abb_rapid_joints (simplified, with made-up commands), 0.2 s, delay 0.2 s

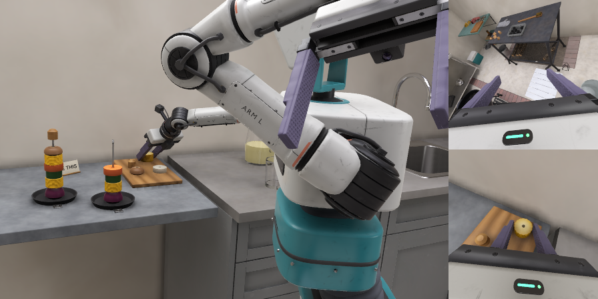R joints 66 78 -75 69 -130 45 55, 553 -741 34, 53 -53 -67, -71 -71 0, 52. L joints 119 -13 21 127 62 99 -91, 132 486 424, 24 71 -66, 78 -55 -31, 128. Torso joints 368. Base. Camera 243 891 494, 1 -97 -25, -100 -3 6
T_ROB_R: MoveAbsJ [65.6,77.8,-75.2,69.3,-129.9,44.7,55.3], v10, fine, tool0;
T_ROB_R: g_MoveTo 52.5;
T_ROB_L: MoveAbsJ [119.0,-13.2,20.8,126.9,62.1,99.3,-91.1], v10, fine, tool0;
T_ROB_L: g_MoveTo 128.0;
Set_torso [367.7];
Set_base [0.0,0.0,0.0];

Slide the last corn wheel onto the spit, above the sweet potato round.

T_ROB_R: g_MoveTo 46.6;
Set_base [-0.2,0.0,0.0];
